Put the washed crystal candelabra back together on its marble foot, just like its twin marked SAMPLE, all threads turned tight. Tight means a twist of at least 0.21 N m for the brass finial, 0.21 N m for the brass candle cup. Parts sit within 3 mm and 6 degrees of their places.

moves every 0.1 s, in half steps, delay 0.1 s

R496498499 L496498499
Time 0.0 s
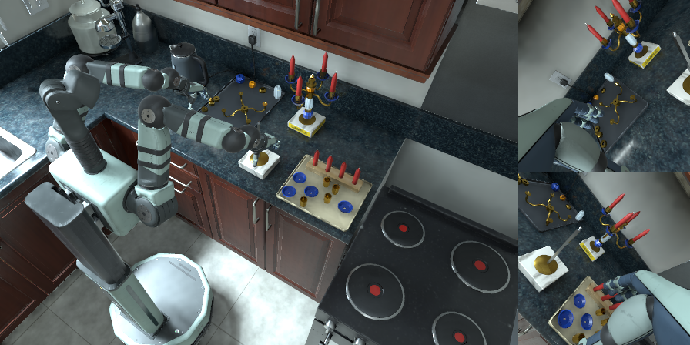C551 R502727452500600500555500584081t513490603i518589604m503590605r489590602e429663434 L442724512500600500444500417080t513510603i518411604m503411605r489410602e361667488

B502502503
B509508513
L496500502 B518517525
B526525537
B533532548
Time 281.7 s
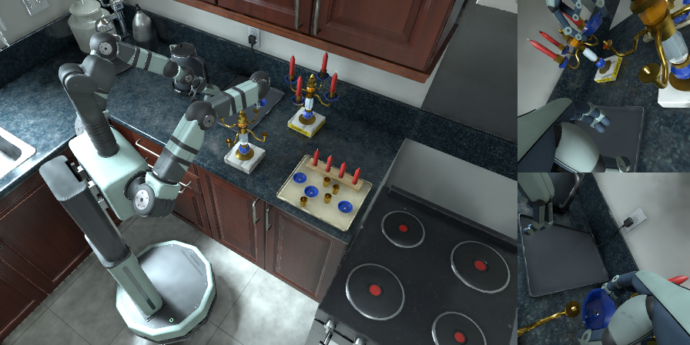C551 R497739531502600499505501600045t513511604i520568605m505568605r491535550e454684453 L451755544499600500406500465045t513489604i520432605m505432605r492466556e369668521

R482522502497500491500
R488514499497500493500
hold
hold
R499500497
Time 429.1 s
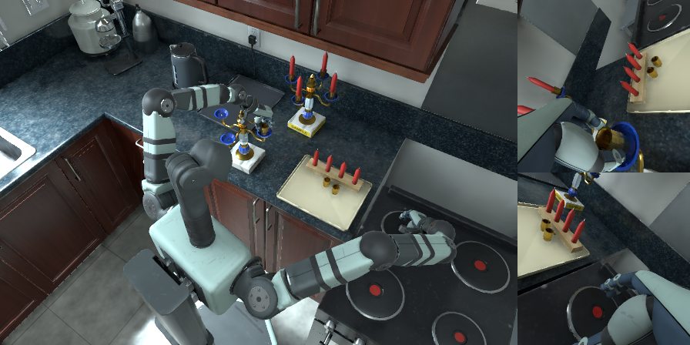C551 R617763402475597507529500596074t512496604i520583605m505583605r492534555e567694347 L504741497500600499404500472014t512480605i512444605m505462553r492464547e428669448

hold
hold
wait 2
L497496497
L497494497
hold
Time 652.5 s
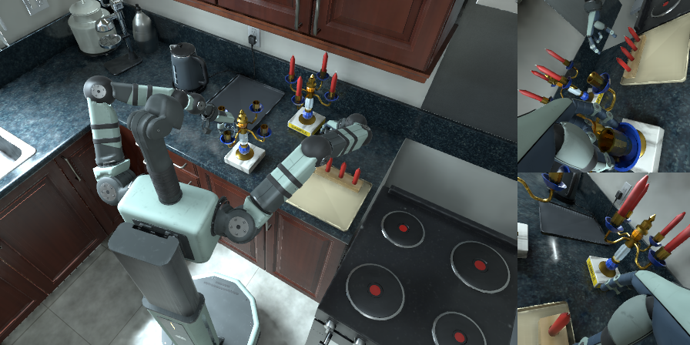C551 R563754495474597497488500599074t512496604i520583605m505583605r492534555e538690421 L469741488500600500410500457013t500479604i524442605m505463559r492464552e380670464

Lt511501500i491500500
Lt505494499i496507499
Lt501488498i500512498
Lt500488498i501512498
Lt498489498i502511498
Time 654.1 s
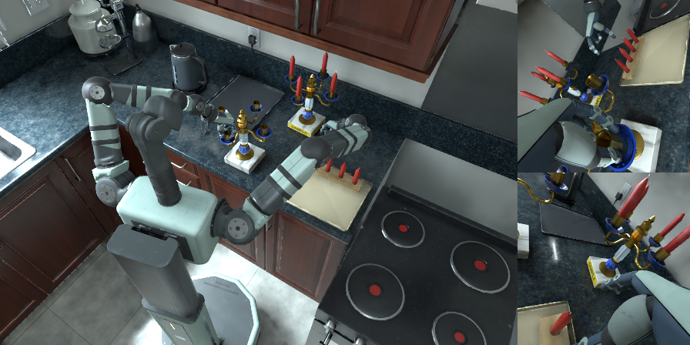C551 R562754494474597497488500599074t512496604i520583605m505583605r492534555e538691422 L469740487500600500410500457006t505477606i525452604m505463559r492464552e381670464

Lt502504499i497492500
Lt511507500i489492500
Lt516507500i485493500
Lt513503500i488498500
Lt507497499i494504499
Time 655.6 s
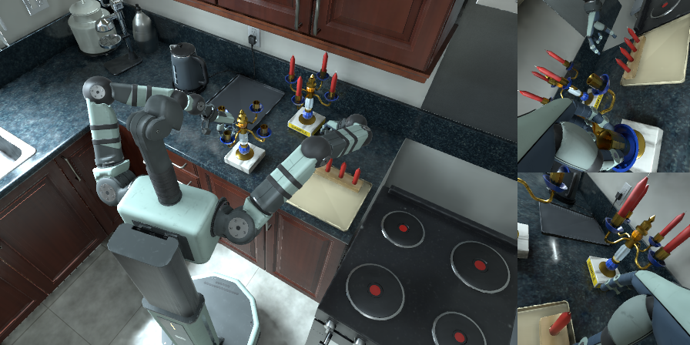C551 R563754495474597497488500599074t512496604i520583605m505583605r492534555e538690421 L469740488500600500410500457011t509478605i520446605m505463559r492464552e380670464

Lt495485498i500511498
Lt496489498i500506499
Lt492494499i502501500
Lt488498498i505496500
Lt490498498i505495500
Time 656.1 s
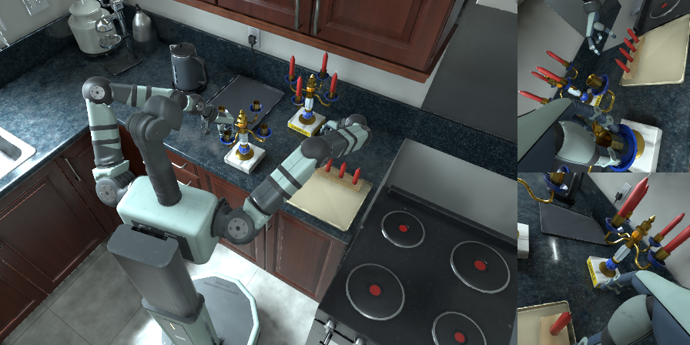C551 R563754495474597497488500599074t512496604i520583605m505583605r492534555e538691422 L469740488500600500410500457008t502477606i525450605m505463559r492464552e381670464

L498500501t499502499i499493500
Lt509506499i492492500
Lt514508499i487492500
Lt501500500i499500500
Lt500499501i500500501m500500501
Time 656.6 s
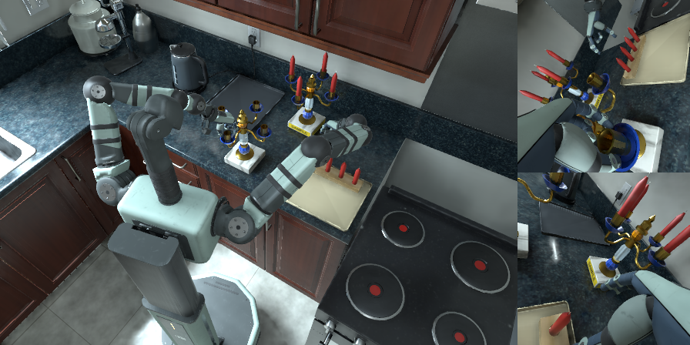C551 R563754495474597497488500599074t512496604i520583605m505583605r492534555e538690421 L469741488500600500410500457017t506481604i519439605m505463559r492464552e381670464

Lt507502500i495498500m500501503r500502503
Lm500501503
Lr500501503
Li497500500
L496492497i498500500
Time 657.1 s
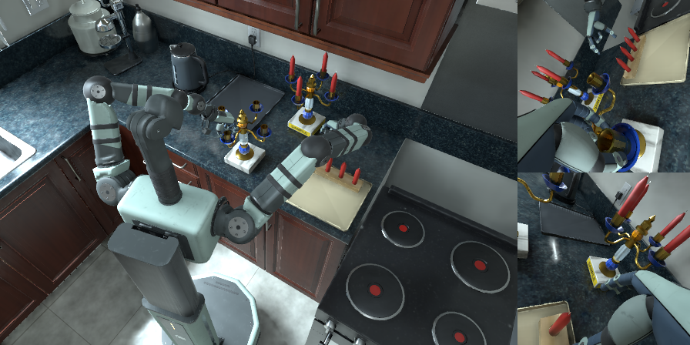C551 R563754495474597497488500599074t512496604i520583605m505583605r492534555e538690421 L469741488500600500410500457019t512483604i514438605m505464562r492466555e381670464

L496486497
L497476499
L497470499
L496474497
L496482497
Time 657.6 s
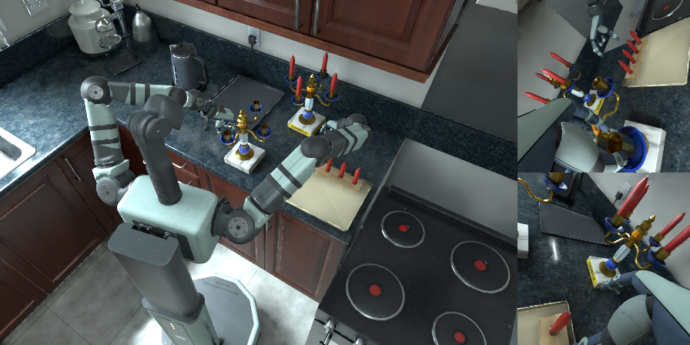C551 R563754495474597497488500599074t512496604i520583605m505583605r492534555e538690421 L469736488500600500410500457019t513483604i513438605m505464562r492466556e380669463

hold
hold
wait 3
Lt500501500i500498500m500500501
Lt500508501i500491501m499499511
L497498499t500517501i503483501m499485531
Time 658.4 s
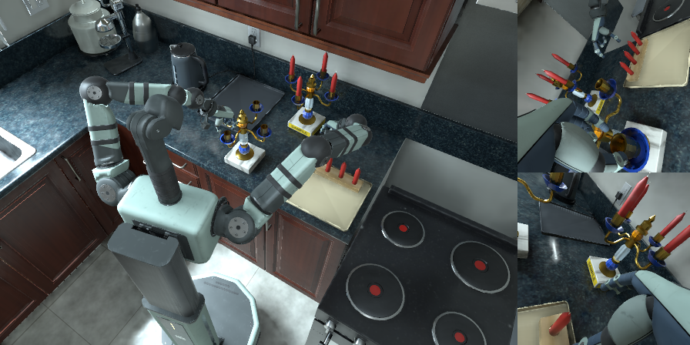C551 R563754495474597497488500599074t512496604i520583605m505583605r492534555e538690421 L469734488500600500410500457021t513484604i513437605m505464563r492466556e379668462

Lt500520500i504481500m499465540
Lt500519498i506484498m500454529
Li505490498m501464512
Lt500507498m501481501
Lm501490499
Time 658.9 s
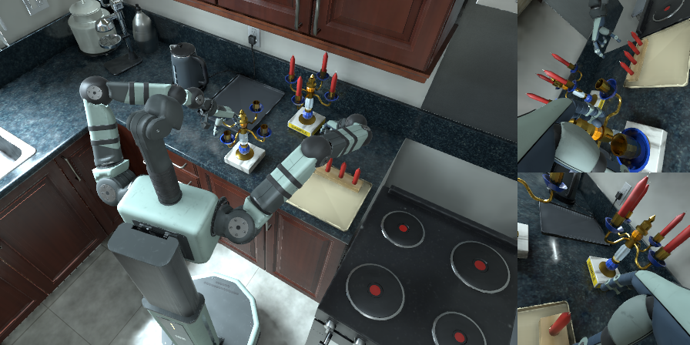C551 R563754495474597497488500599074t512496604i520583605m505583605r492534555e538690421 L469734488500600500410500457080t512509604i519412605m505418606r492466556e380668462

hold
Lm500496500
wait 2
L496502497t500493501i500501500m500502500
L496504497500502500500t500490501i500505501m500506500
L497506499500504500500t500488501i500507501m500509500
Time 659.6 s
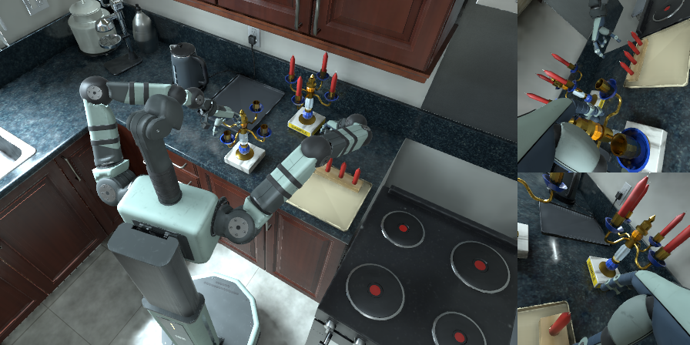C551 R563754495474597497488500599074t512496604i520583605m505583605r492534555e538690421 L469734488500600500410500457080t512509603i520412605m505410605r492466556e379668462

L496508500500506500500t500489500i500509500m500510500
L496510500500506500500t500489500i500510500m500510500
L495510498500506500500t500489500i500510500m500511500
L496510497500506500500t500494500i500510500m500511500
L496510497500508500500t500498500i500506500m500507500
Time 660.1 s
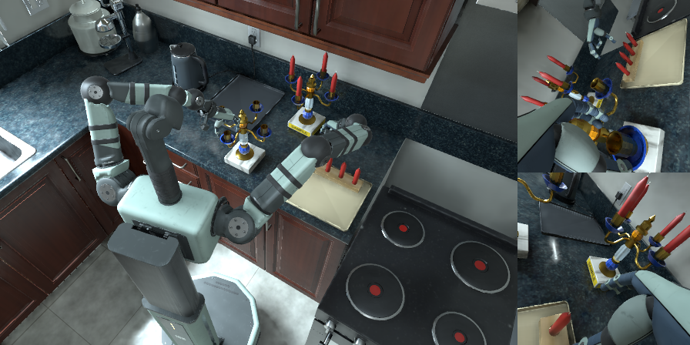C551 R563754495474597497488500599074t512496604i520583605m505583605r492534555e538690421 L469737488500600500408500461053t513491604i520426605m505426605r492466556e379669464

L497510499500506500500t501490500i500503500r500500499
L497510499500506500500t500499500r500501500
L496510497500506500500t500499500i500504500m500503500
L496508497500506500500t500492499i500506500m500506499r500500499
L496506500t499500500i500501500m500501500r500499500
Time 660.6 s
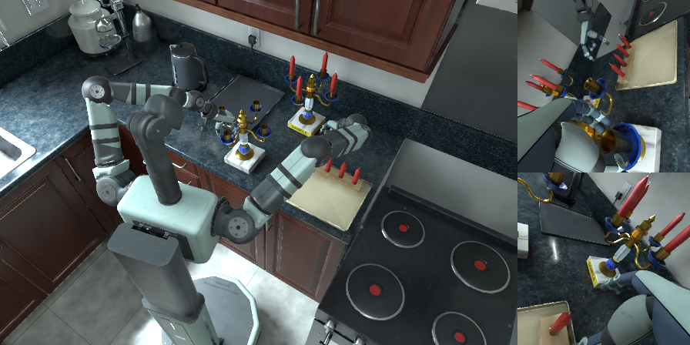C551 R563754495474597497488500599074t512496604i520583605m505583605r492534555e538690421 L469740488499600500406499467040t513486604i520433605m505433605r492467555e379671465

L496504500499502498500t500498500i500502500m500501500
Lt500504501i501500500r500500501
Lt500503500i500501500
hold
hold
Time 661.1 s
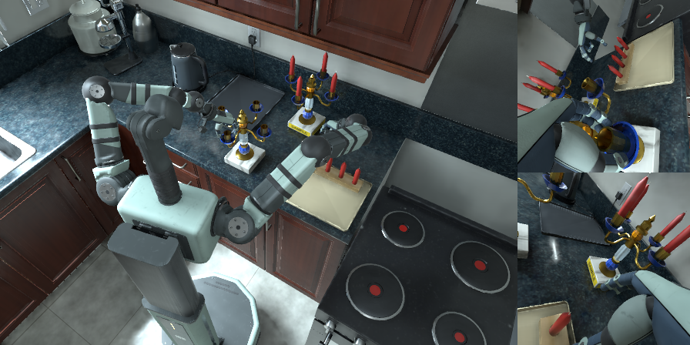C551 R563754495474597497488500599074t512496604i520583605m505583605r492534555e538690421 L469741488500600499405500469036t512485604i520436605m505436605r492466556e379671466

Lt500498500i500502500m500501500
L498498496t500494500i500505500m500505500
Lt500491500i500508500m500508500
Lt500490500i500505500m500510500
L496500497502502499500t500497500i500505500m500504500
L497500499502512499500t500495499i500503499m500502499
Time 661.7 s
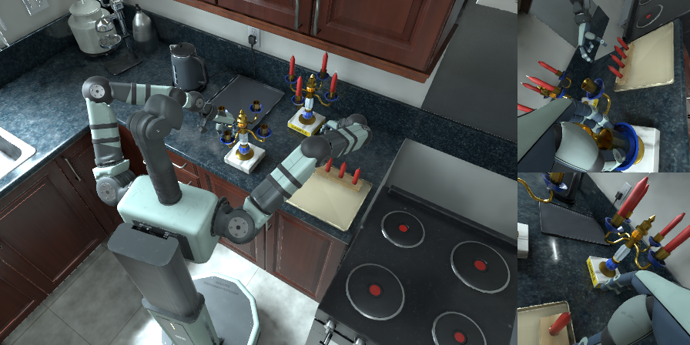C551 R563754495474597497488500599074t512496604i520583605m505583605r492534555e538690421 L469741488500600500405500469024t513479605i520443606m505443606r492466556e379671466

L497500499500520500500t502482494i499509497m500508496r500500498
L497500499498524501500t503470488i498515495m500514494
L497500499500526500500t503467485i498516494m500516493r500500497
L497498499500526500500t501471487i498515495m500515494
L497498499500526500500t500468485i497516494m499516493r500500498
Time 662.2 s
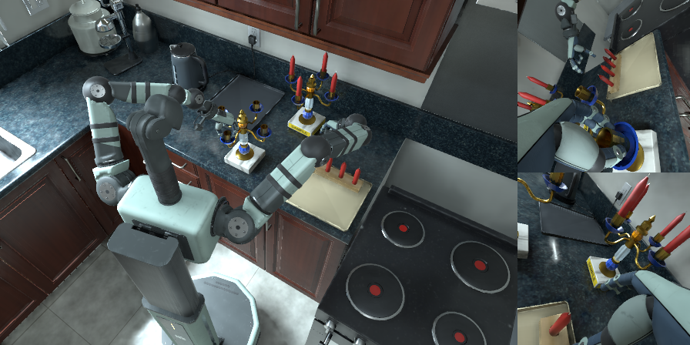C551 R563754495474597497488500599074t512496604i520583605m505583605r492534555e538690421 L469741488500600500401500487020t516477604i521445605m505443605r492466553e378673468

L497498499500526500500r500500498
L497498499500526500500t498469485m500516493r500500498
L498500501500526500500r500500498
L498500501500526500500
L498498501500526500500t496469485r500499498
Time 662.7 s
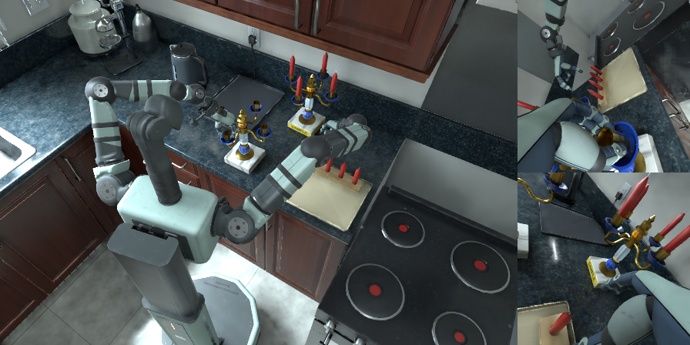C551 R563754495474597497488500599074t512496604i520583605m505583605r492534555e538690421 L469741488500600500401500511019t518476604i520445605m504444605r492466550e378675471

L500498500500524500500
L499500498500518500500t494469485r500499498
L499500498500514500500
L500500500500510500500
L500500500500510500500t492469485r500499499
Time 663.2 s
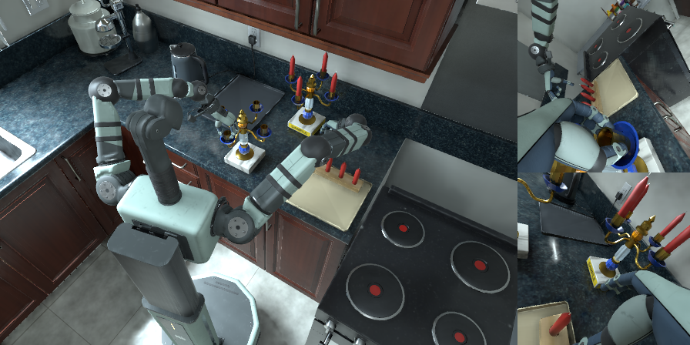C551 R562754495474597497488500599074t512496604i520583605m505583605r492534555e538690421 L469741488500600500404500527019t519476604i520445605m504444605r492465548e380676472

L500498500500510500500
L500500500500510500500
L500500500500508500500t491469485
L500500500500508500500
L499500498500510500500
